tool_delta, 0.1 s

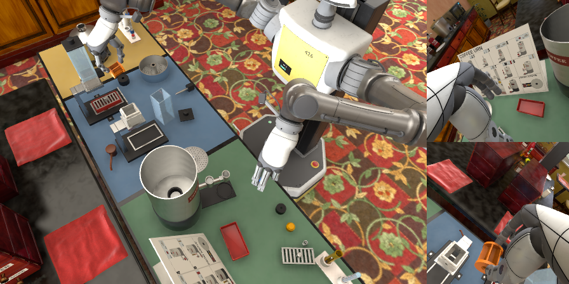R -321 685 721, 7 100 6, -76 9 -65, 21, tips 14 25 134, 17 76 136, 7 48 68, -11 47 60. L 141 742 371, 0 100 0, 43 0 90, 72, tips 11 -7 134, 25 -95 135, 7 -95 135, -11 -43 71. Base. Camera 1076, 0 85 53, 100 0 0

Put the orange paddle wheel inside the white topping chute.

R532516541501501507485t502517496i502483496m500500500r500499500 L500500500500500500499t500500500i500500500m500500500r500500500 B500500500
